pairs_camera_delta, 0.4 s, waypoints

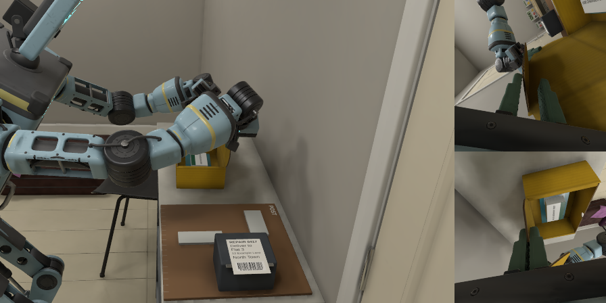R 7 -24 1323, -16 47 87, -99 -2 -17, 2. L -50 -143 1522, 15 44 -89, 65 63 42, 24. Base. Camera 717, 8 -90 -43

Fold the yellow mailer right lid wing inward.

R: position x=+0 y=+0 z=+0 rotation rx=+0.0 ry=-0.2 rz=+0.2 grip=-2 | L: position x=-4 y=-9 z=+18 rotation rx=-0.6 ry=-2.1 rz=+3.6 grip=-1 | base forward=+0 left=+0 turn_left=+0.0
